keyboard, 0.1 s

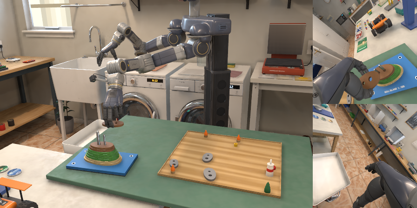R -313 379 1900, 0 100 0, -98 0 -21, 96, tips 15 -12 123, 21 106 124, 4 106 125, -13 107 122, -28 104 102. L -200 480 1167, 3 100 0, 11 0 99, 46, tips 15 -9 124, 24 -69 126, 6 -71 125, -10 -42 56, -22 -41 51. Base. Camera 657, -1 33 94, 100 3 0

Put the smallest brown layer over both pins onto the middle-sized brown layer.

L> a13 f1 s7 e2 x15
